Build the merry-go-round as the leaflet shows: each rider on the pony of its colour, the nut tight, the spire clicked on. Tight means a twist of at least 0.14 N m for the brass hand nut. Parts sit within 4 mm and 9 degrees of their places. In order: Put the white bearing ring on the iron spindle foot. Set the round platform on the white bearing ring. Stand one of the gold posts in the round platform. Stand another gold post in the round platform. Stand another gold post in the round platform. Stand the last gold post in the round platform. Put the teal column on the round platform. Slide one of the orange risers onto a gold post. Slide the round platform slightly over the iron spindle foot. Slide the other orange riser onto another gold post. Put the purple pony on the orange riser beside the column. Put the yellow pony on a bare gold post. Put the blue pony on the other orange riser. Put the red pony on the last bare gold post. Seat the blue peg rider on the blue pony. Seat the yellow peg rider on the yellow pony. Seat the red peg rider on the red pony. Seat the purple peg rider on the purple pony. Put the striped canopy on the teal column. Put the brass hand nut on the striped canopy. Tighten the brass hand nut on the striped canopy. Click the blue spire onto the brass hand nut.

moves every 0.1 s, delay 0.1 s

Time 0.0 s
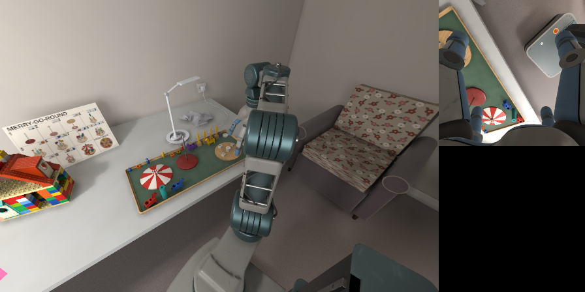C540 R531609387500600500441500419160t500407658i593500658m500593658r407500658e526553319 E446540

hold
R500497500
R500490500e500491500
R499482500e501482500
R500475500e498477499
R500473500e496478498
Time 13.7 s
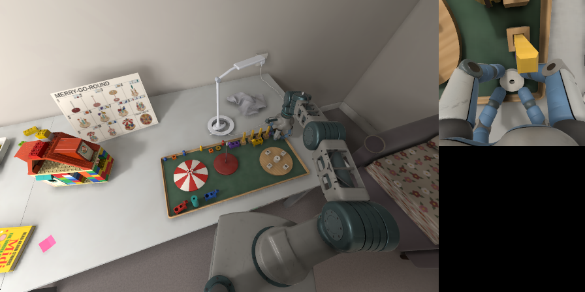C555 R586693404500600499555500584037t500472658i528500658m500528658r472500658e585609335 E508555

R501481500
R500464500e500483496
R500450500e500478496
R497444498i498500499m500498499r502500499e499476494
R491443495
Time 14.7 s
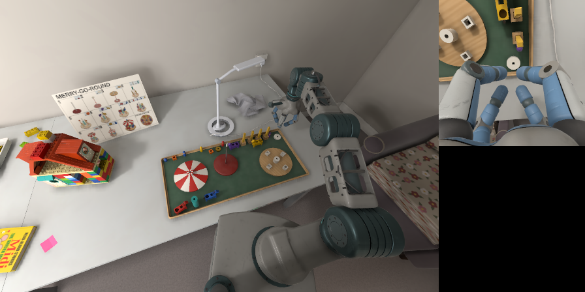C555 R582664402500600500554500584026t500477658i523500658m500522658r478500658e584595329 E508555

Rt500506500i494500500m500494500r506500500
R500500500t500506500i494500500m500494500r506500500
Rt500506500i494500500m500494500r506500500
Rt500506500i494500500m500494500r506500500
Rt500506500i494500500m500494500r506500500
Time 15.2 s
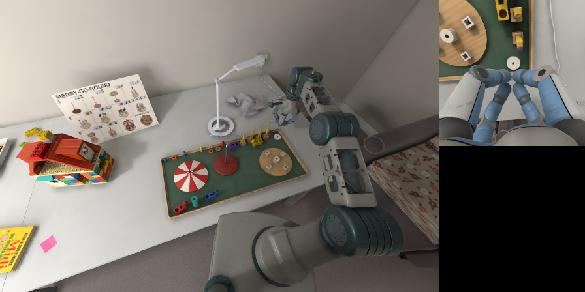C555 R582663402500600500554500584009t500486658i514500658m500514658r486500658e583595330 E508555

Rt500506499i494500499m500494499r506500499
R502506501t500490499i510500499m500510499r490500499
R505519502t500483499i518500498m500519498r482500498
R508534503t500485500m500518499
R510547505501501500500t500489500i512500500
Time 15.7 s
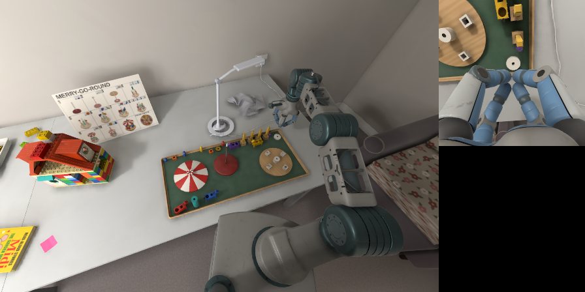C555 R584669402500600499554500584025t500478658i522500658m500522658r478500658e584599331 E508555

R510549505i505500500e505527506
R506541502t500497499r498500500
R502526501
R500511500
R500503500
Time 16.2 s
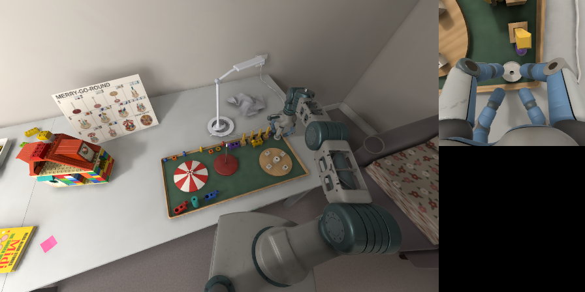C555 R587689404500600500555500584041t500470657i530500657m500530658r470500657e586608333 E508555

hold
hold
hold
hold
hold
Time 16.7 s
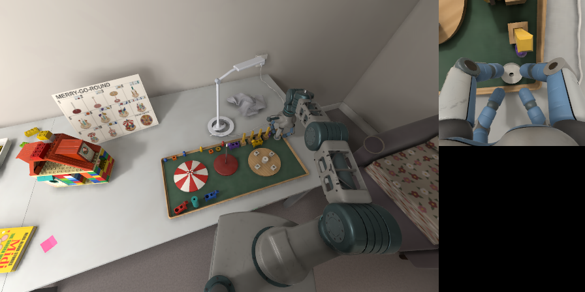C555 R587690404500600500555499584041t500470657i530500657m500530658r470500657e586608333 E508555

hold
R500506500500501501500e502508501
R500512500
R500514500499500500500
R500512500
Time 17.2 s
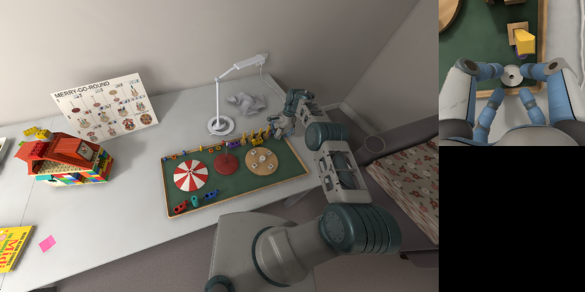C555 R587691404500600500555500583041t500470657i530500657m500530658r470500657e586609334 E508555

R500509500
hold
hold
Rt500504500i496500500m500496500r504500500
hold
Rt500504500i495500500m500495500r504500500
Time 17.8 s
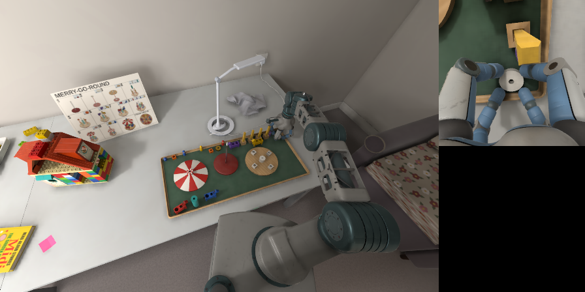C555 R587693404500600500555500583038t500472657i529500657m500529657r472500657e586610334 E508555

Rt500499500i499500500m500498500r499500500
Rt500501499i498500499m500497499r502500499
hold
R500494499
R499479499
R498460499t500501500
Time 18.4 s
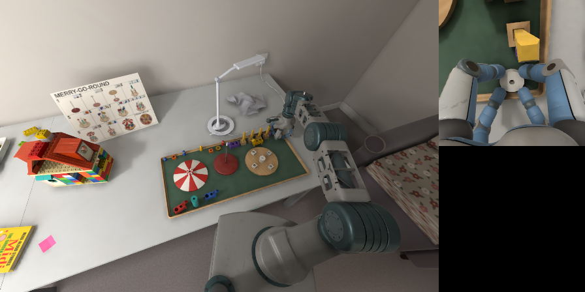C555 R587689404500600500555500583036t500473657i527500657m500528658r473500657e586608334 E508555

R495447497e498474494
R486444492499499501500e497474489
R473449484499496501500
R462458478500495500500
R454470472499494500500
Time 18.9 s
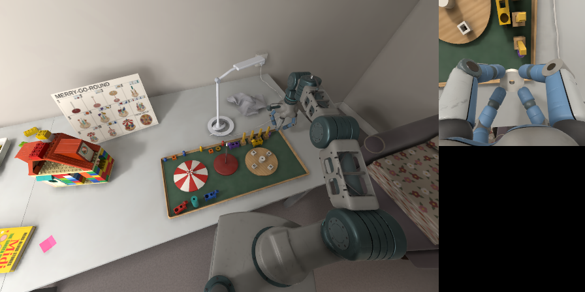C555 R576664398499600500551500586036t500473657i528500657m500527658r473500657e582594326 E508555

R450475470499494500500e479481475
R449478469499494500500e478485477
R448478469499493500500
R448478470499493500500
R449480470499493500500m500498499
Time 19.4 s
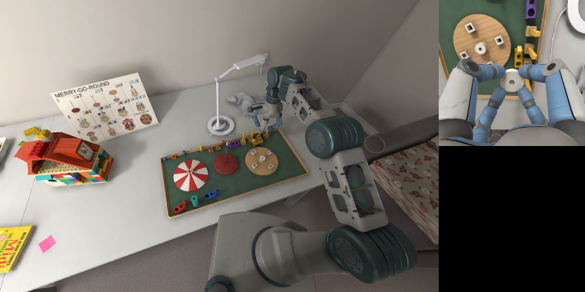C555 R549650381500600500540500591036t500473657i528500657m500527658r473500657e570583312 E508555

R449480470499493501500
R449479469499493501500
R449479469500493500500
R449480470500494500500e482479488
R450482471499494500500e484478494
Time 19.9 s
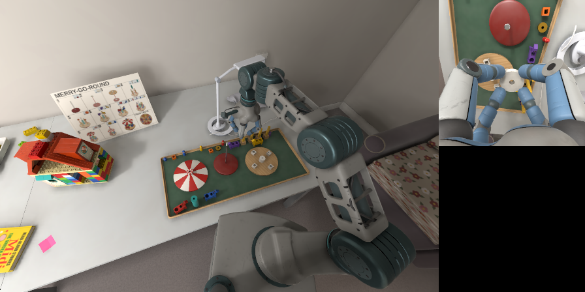C555 R521639365500600500529500596036t500473657i527500657m500527657r473500657e559573304 E508555

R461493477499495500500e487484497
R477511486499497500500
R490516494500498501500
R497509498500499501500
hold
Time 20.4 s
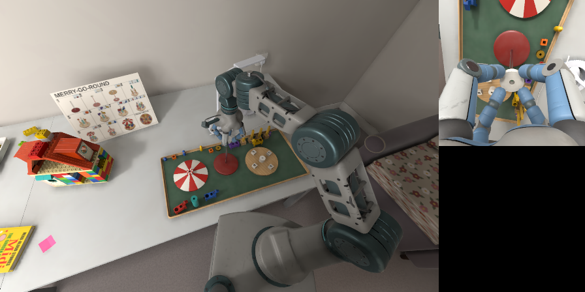C555 R509641357500600499523501597036t500473657i528500657m500527657r473500657e555570302 E508555

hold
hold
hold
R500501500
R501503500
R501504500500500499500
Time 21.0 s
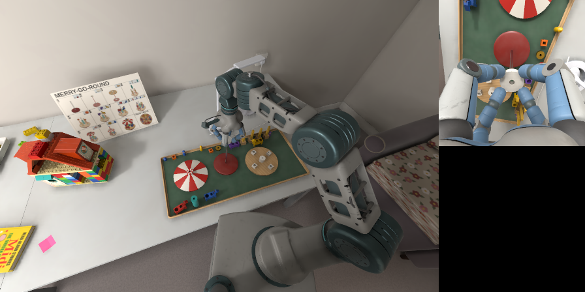C555 R509642357500600499523501597036t500473657i528500657m500527657r473500657e555570302 E508555

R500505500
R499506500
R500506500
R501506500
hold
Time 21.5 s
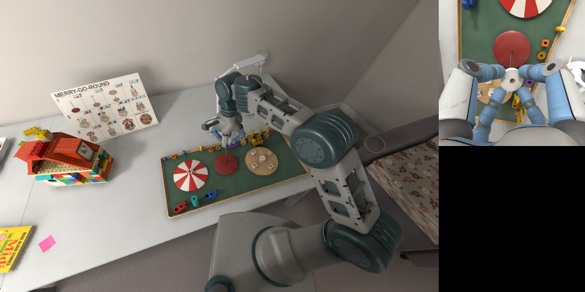C555 R509645357501600499523501597034t500473657i526500657m500526657r473500657e554571302 E508555

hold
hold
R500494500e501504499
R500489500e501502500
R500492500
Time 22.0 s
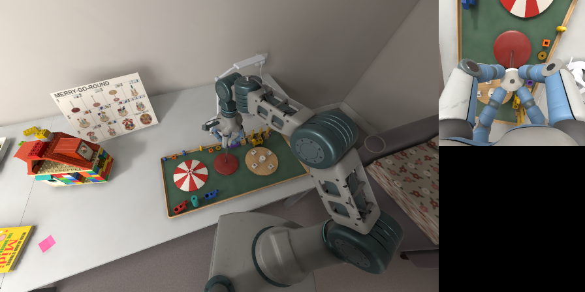C555 R509642357500600499523501597034t500473657i526500657m500526657r474500657e554570302 E508555

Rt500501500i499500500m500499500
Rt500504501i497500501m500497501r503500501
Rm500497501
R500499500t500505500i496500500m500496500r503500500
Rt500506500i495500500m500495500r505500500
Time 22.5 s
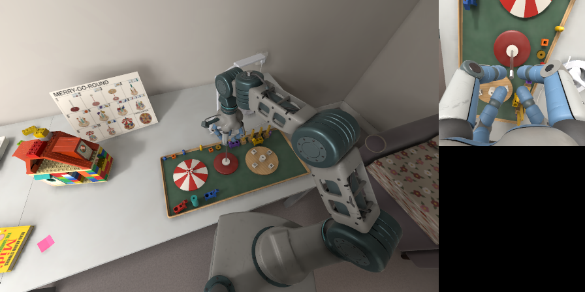C555 R509641357500600499523501597028t500477658i524500658m500524658r476500657e554570302 E508555

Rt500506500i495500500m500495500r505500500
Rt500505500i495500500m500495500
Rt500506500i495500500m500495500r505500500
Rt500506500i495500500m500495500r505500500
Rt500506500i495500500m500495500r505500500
